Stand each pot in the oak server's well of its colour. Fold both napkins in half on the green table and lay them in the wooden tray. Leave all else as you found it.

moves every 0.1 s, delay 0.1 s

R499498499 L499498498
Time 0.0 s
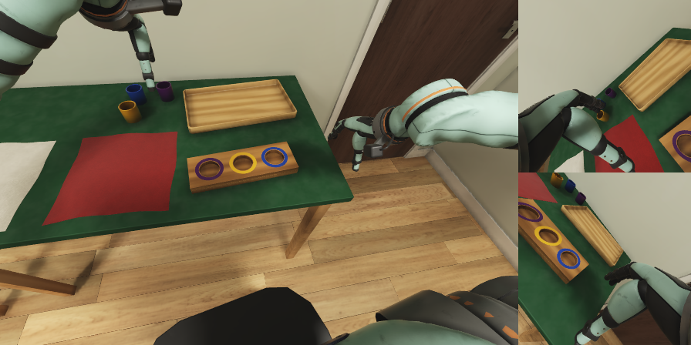C554 R554586332500600500467500594081t513490603i518589604m503590605e625525274 L454550344500600500533500405080t513510603i518411604m503410605e411543281

B503502495
B511507483
R499499499 B521513468
B531519454
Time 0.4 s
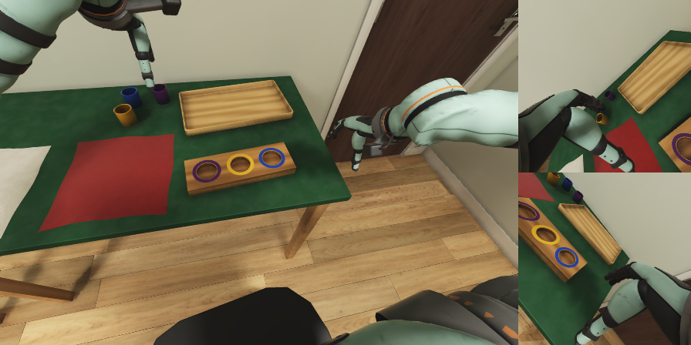C554 R554586333500600500467500594081t513490603i518589604m503590605e624525276 L454550344500600500533500405080t513510603i518411604m503410605e410543282

B538523443
L497501502 B543525435
B546526432
B545525433
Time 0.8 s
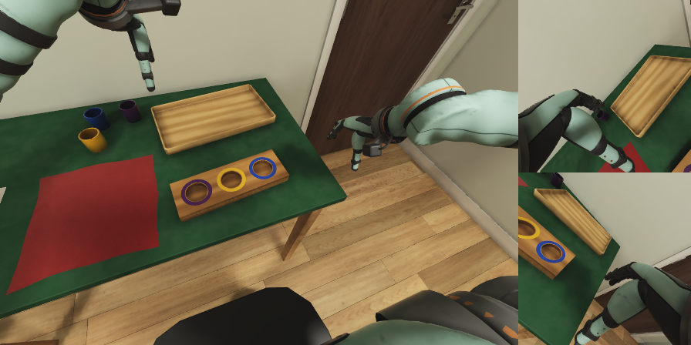C554 R554586333500600500467500594081t513490603i518589604m503590605e625525275 L454551345500600500533500405080t513510603i518411604m503410605e411543281

B541523439
B534520448
B525516461
B515509477
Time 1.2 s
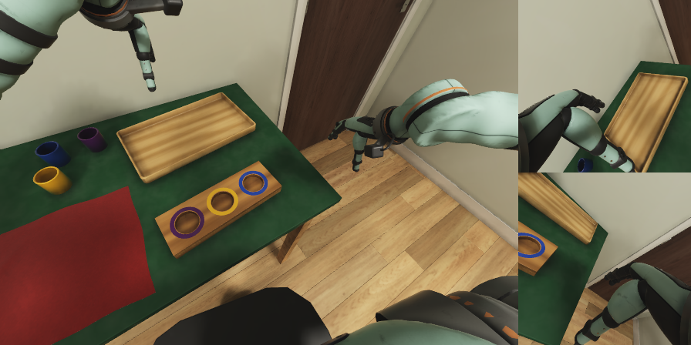C555 R555586332500600500467500594081t513490603i518589604m503590605e627525274 L455551344500600499532499405080t513510603i518411604m503410605e412543277

hold
hold
hold
hold
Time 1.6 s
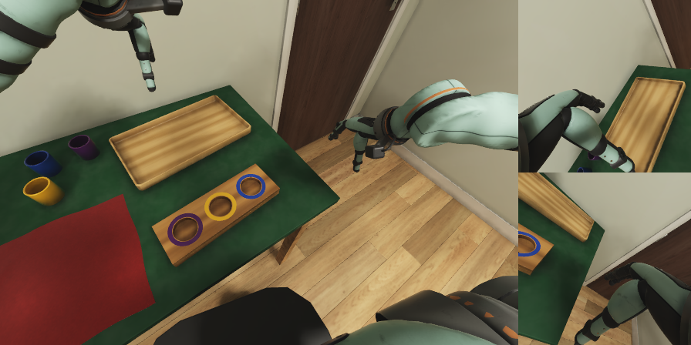C554 R554586332500600500467500594081t513490603i518589604m503590605e626526274 L454550344500600500532500405080t513510603i518411604m503410605e411542281

hold
hold
hold
hold
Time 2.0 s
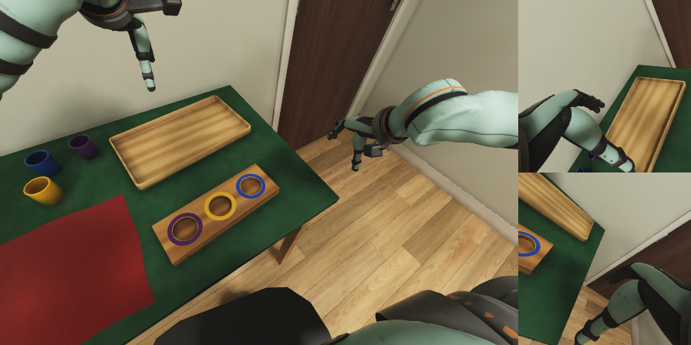C555 R554586332500600500467500595081t513490603i518589604m503590605e626525274 L454551344500600500533500405080t513510603i518411604m503410605e411543280

L488506500t500499500i500501500m500501500
L473516503t500495501i500505501m500505500
L461524506t500496501i500506501
L456527508t500493501i500507501m500505500
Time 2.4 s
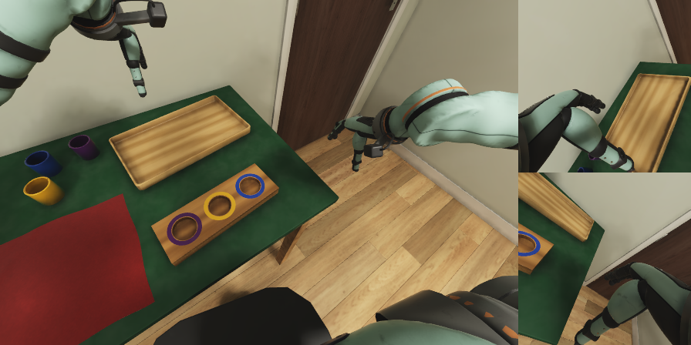C554 R554586332500600500467500594081t513490603i518589604m503590605e625525274 L446555346500600500532500405080t513507604i518415605m503413605e408547279

L455529508i500505500m500505500
L455528507t500498500i500501500m500501500
L456528507t500492501i500504501m500503500
L456528507t500499500i500501500
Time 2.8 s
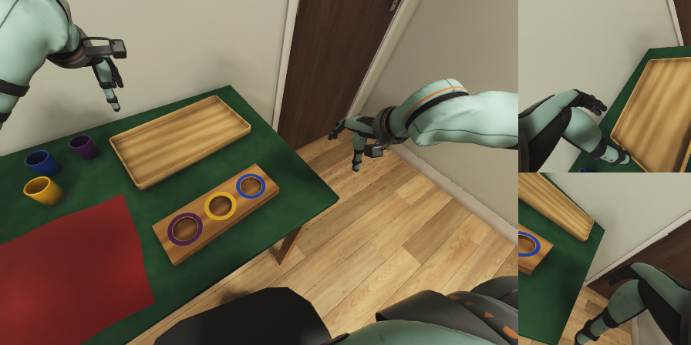C555 R554586332500600500467500594081t513490603i518589604m503590605e626525274 L427569350500600499532499405071t513502605i518420605m504418605e401558272

L455528507t500494501i500504500
L454528508t500488500i500508500m500505500
L455529508t500502499i500498499m500501500
L455528507
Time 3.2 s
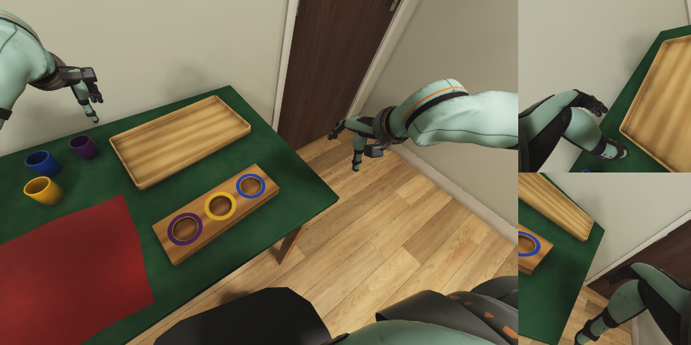C554 R554586332500600500467500594081t513490603i518589604m503590605e626525274 L407582354500600499532499405056t513493606i518426606m504422605e396565266

L456528508
L456529508i500498500
L457529508
L460529507
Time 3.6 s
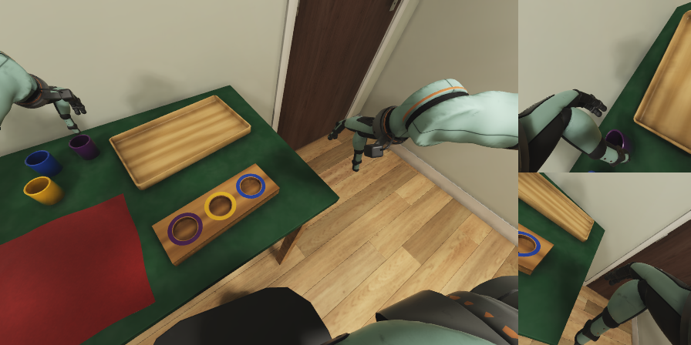C554 R554586332500600500467500594081t513490603i518589604m503590605e626525274 L387595358500600499532499405067t513500604i518420605m504421605e394568264

L470528505
L483524503
L493513501
L499503499
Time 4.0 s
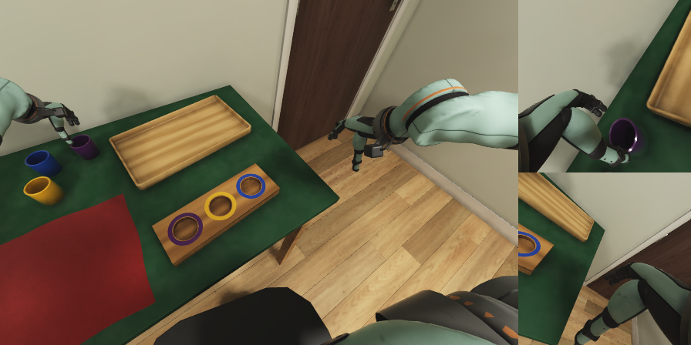C555 R554586332500600500467500594081t513490603i518589604m503590605e626525274 L376608360500600499533499405067t513501604i518421605m504421605e396568265

hold
hold
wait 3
L501497498
hold
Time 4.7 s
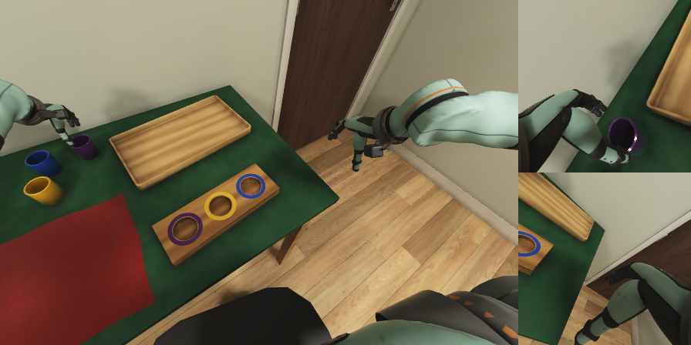C554 R554586332500600500467500594081t513490603i518589604m503590605e626525274 L376608360500600500533500405067t513501604i518421605m504421605e397569266

L500497498
hold
hold
L500511499
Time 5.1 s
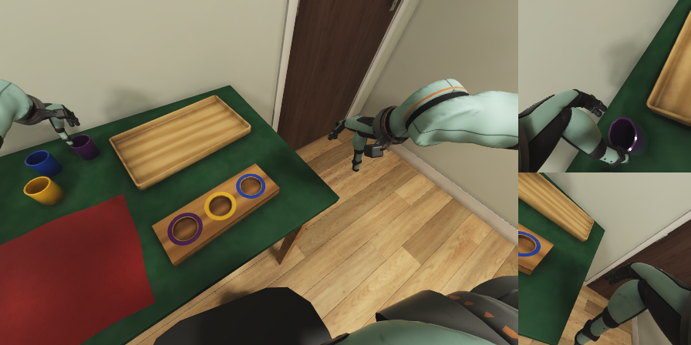C554 R554586332500600500467500594081t513490603i518589604m503590605e626525274 L376607360500600500533500405067t513501604i518421605m504421605e396569265

L500523499
L500526498
L500524498
L500514498
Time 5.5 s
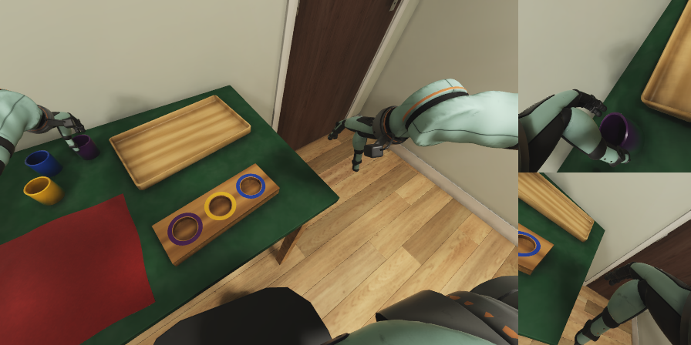C554 R554586332500600500467500594081t513490603i518589604m503590605e626525274 L376616360500600500533500405067t513501604i518421605m504421605e398571266

hold
hold
Lt500496500i500503500m500503500
Lt500490500i500509500m500508500
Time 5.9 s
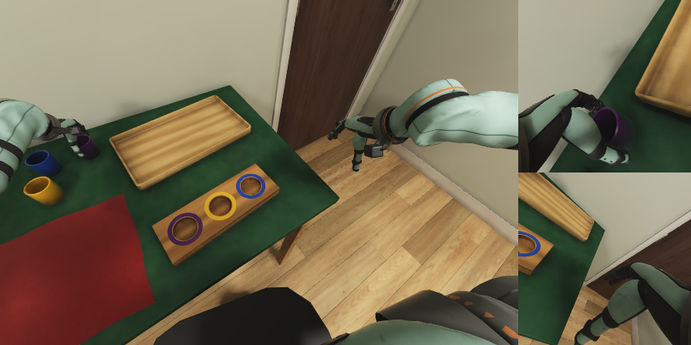C554 R554586332500600500467500594081t513490603i518589604m503590605e626525274 L376620360500600500533500405067t513501604i518421605m504421605e399573266

Lt500487500i500513500m500512500
Lt500497500i500503500m500505500
Lt500492500i500503500
Lt501479498i500511499m500503499
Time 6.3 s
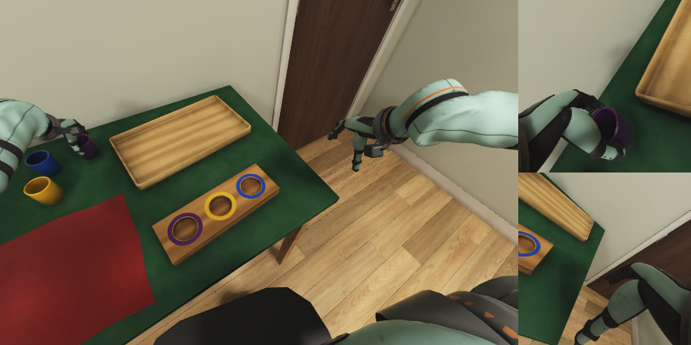C554 R554586332500600500467500594081t513490603i518589604m503590605e626525274 L376620360500600500533500405052t513494604i518428605m504429605e399573266

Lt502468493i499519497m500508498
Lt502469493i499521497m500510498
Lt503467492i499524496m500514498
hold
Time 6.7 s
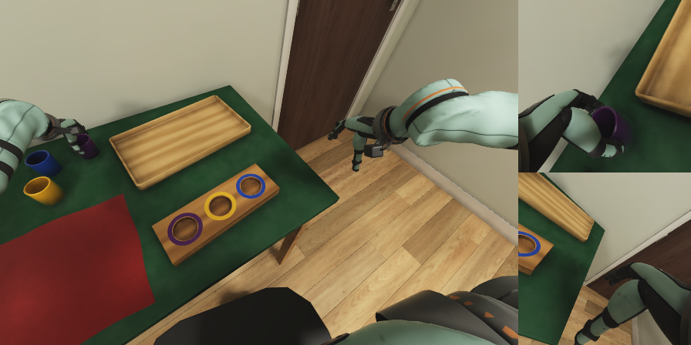C554 R554586332500600500467500594081t513490603i518589604m503590605e626525274 L376620360500600500533500405048t513490605i518429605m503428605e399573266

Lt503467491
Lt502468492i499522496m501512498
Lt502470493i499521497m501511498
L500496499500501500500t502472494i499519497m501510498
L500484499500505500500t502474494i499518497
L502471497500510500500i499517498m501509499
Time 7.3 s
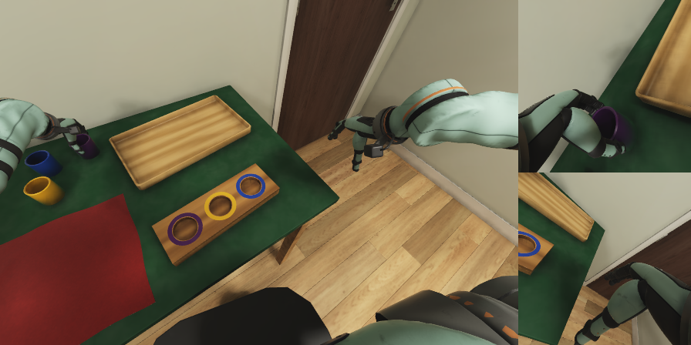C554 R554586332500600500467500594081t513490603i518589604m503590605e626525274 L376619360500600500532500405048t513490605i518430605m503429605e399572266

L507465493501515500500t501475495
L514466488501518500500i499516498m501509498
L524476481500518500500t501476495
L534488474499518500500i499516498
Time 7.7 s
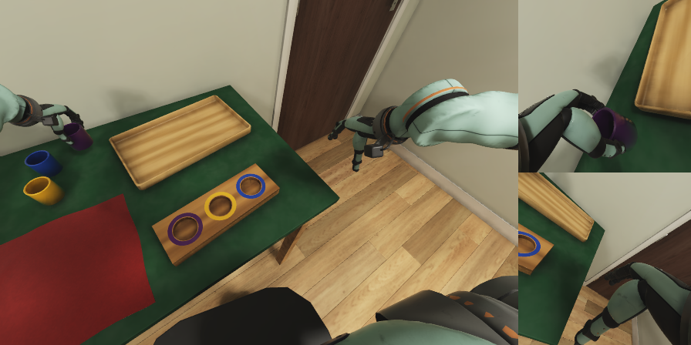C554 R554586332500600500467500594081t513490603i518589604m503590605e626525274 L380605357499600501508501400048t513490605i518430605m503429605e394570263

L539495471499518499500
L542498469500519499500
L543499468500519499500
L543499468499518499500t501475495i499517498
